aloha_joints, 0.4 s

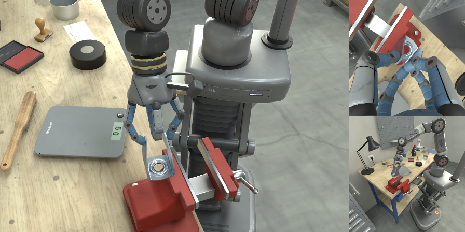R joints 26 15 106 23 45 29, 419 -127 1116, 36 13 -92, 35 -94 1, 35, tips 0 -23 122, 4 0 114, 0 25 122, -4 0 114. Torso joints 311. Camera 847 -53 1631, -68 -7 -73, -12 99 2
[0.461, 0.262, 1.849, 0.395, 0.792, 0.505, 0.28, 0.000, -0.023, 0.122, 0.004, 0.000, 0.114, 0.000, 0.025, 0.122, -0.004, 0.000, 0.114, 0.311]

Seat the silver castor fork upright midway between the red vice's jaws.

[0.328, 0.117, 2.051, 0.413, 0.732, 0.504, 0.16, 0.000, 0.003, 0.107, -0.009, 0.000, 0.104, 0.000, -0.013, 0.098, 0.009, 0.000, 0.104, 0.311]
